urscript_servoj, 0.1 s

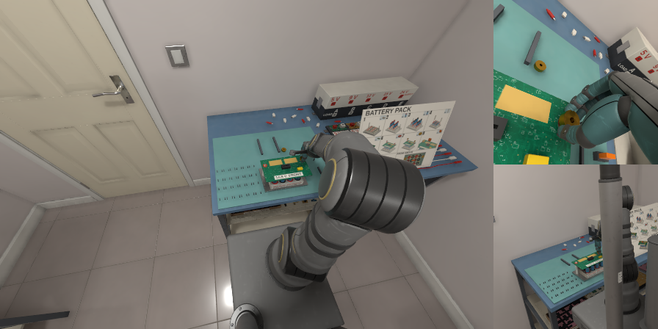R joints 22 -1 -7 131 15 13 -19, 415 -172 105, 0 0 -100, 91 -41 0, 16, tips 12 25 104, 18 54 106, 3 55 105. Torso joints 486. Base. Camera 13 145 651, 60 -11 -80, -18 -98 0
servoj([0.3894, -0.0128, -0.1210, 2.2939, 0.2595, 0.2200, -0.3254])
rq_move(204)
set_thumb([0.012, 0.025, 0.104])
set_index([0.018, 0.054, 0.106])
set_middle([0.003, 0.055, 0.105])
set_torso([0.486])
set_base([0.000, 0.000, 0.0000])

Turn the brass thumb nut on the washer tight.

servoj([0.3988, -0.0153, -0.0479, 2.2945, -0.3767, 0.2425, 0.4841])
rq_move(250)
set_thumb([0.015, 0.043, 0.099])
set_index([0.017, 0.039, 0.101])
set_middle([0.003, 0.048, 0.103])
